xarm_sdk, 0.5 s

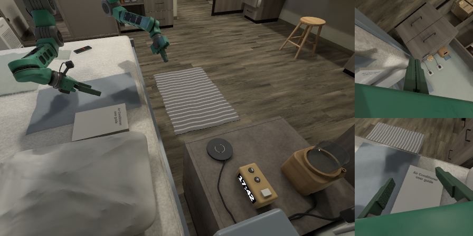R 387 -183 189, 0 72 -69, 96 19 20, 104. L 352 260 172, 78 -9 -62, 57 50 65, 0. Base. Camera 1144 -222 681, -56 39 -73, 58 82 -1
right.set_servo_cartesian([386.8, -183.0, 188.5, 163.6, -44.0, 112.7])
right.set_gripper_position(850)
left.set_servo_cartesian([352.4, 259.6, 172.0, 133.4, 26.3, 106.0])
left.set_gripper_position(0)
base.move(0.0, 0.0, 0.0)

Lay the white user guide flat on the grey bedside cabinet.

right.set_servo_cartesian([375.6, -235.1, 190.7, 169.5, -42.7, 100.7])
left.set_servo_cartesian([378.8, 179.0, 175.3, 130.5, -0.1, 79.9])
